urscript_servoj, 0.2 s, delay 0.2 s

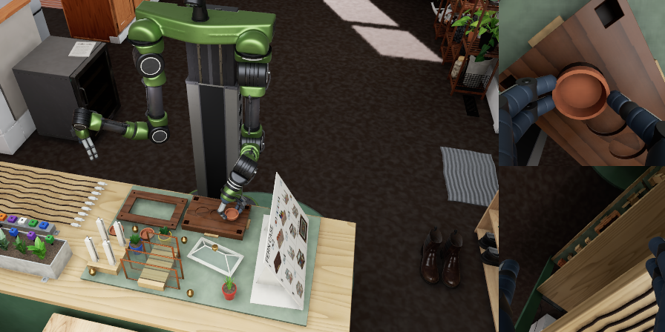R joints 60 -4 125 -37 -101 -125, 197 -558 888, 0 0 -100, 63 78 0, 126, tips 0 -75 146, 12 74 147, -12 74 147. L joints 7 -6 128 28 -92 141, 443 211 895, 0 0 -100, 76 -65 0, 50, tips 0 34 145, 12 -33 146, -12 -34 147. Torso joints 600. Base. Camera 1598 513 2301, -71 -14 -69, -21 98 1
servoj([1.0546, -0.0743, 2.1743, -0.6508, -1.7562, -2.1865]) # right
rq_move(0) # right
set_thumb([0.000, -0.075, 0.146]) # right
set_index([0.012, 0.074, 0.147]) # right
set_middle([-0.012, 0.074, 0.147]) # right
servoj([0.1199, -0.1045, 2.2283, 0.4960, -1.6028, 2.4590]) # left
rq_move(154) # left
set_thumb([0.000, 0.034, 0.145]) # left
set_index([0.012, -0.033, 0.146]) # left
set_middle([-0.012, -0.034, 0.147]) # left
set_torso([0.600])
set_base([0.000, 0.000, 0.0000])

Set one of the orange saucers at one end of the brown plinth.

servoj([0.1159, -0.1030, 2.2184, 0.4939, -1.5940, 2.4581]) # left
rq_move(185) # left
set_thumb([0.000, 0.023, 0.143]) # left
set_index([0.012, -0.023, 0.145]) # left
set_middle([-0.012, -0.024, 0.145]) # left
set_base([0.000, 0.000, -0.0001])
